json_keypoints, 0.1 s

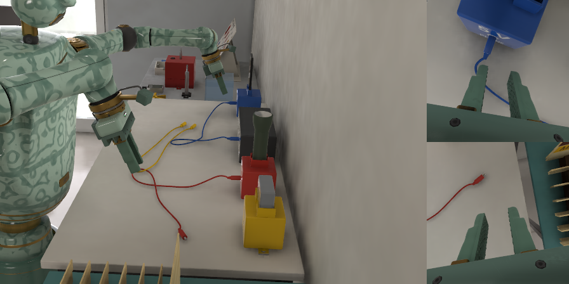R 454 -258 214, 38 6 -92, 16 -99 0, 27. L 503 644 100, 36 10 -93, 30 -95 1, 27. Base. Camera 760 -1155 683, -14 90 -40, 98 18 4
{"right": {"points": [408.6, -265.0, 324.9, 450.0, -234.6, 213.9, 457.6, -280.9, 214.0]}, "left": {"points": [459.6, 631.5, 211.5, 509.8, 621.4, 100.5, 495.7, 665.8, 99.8]}, "base": [0.0, 0.0, 0.000]}

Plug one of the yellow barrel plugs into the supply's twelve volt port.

{"right": {"points": [408.6, -265.1, 324.8, 450.1, -234.6, 213.9, 457.8, -280.9, 214.0]}, "left": {"points": [443.2, 580.6, 214.2, 493.6, 581.5, 102.9, 470.2, 621.7, 102.3]}, "base": [0.0, -0.1, 0.000]}
